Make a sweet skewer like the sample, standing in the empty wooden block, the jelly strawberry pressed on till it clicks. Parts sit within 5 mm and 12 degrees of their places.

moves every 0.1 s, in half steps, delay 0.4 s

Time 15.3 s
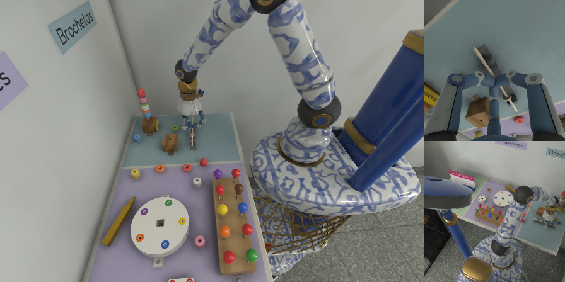C545 R482636405500600500556500417001t500492632i510505632m494502633e533516379

R483468477536500502500i494496496m507497495
R483472479538500502500t500505497i493496495m508496494
R483472479540500503500i492495494
R483470479540500503500t500506496m509496493
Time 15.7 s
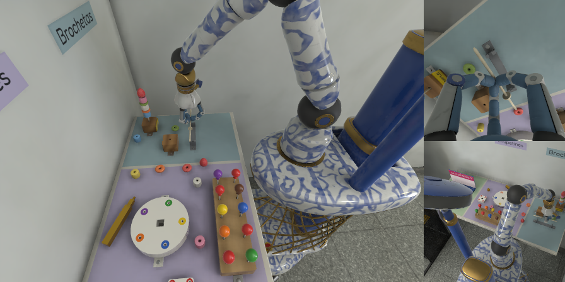C545 R480625404499599513556511418001t500492632i509506632m495502633e539511371

R483470479538500502500i491495494
R483472479538500504500
R483472479540502504500
R483472479540502503500
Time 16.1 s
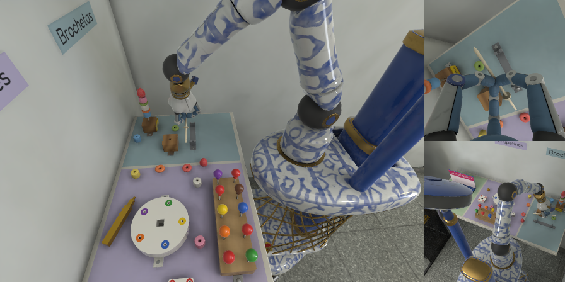C545 R477618400497592539556534424001t500492632i509506632m495502633e541511359

R483472479538500502500e488528437
R483472481538500502500
R483470479540500503500t500506496
R483472481540500503500
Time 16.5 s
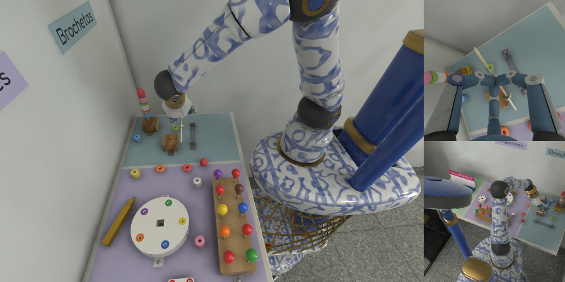C545 R473612396495577563555555437001t500492632i509506632m495502633e540513348

R483476481538500502500
R485482481538500502500
R485490481538500502500t500505497i493496495m508496494
R483500481540500504500t500503498i495497497m505498496
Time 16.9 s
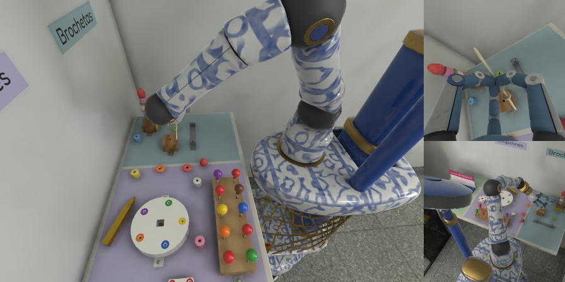C545 R469605393494557582553571454001t500492632i509506632m495502633e538519336

R483510481540500504500
R485516483536500502500
R486518486532500501500
R491516490522500502500
